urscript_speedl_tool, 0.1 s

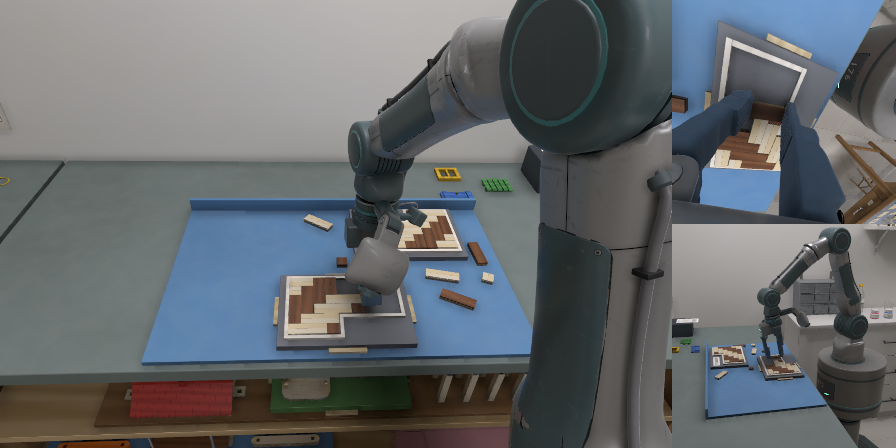R 77 541 509, 2 98 -20, 11 -20 -97, 39. Base. Camera 597, 2 61 79, 100 -4 0

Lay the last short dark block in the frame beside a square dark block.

speedl(in_tool([0.018, 0.020, 0.013, -0.01, 0.01, 0.14]), a=5)
rq_move(150)
set_base([0.000, 0.000, 0.00])
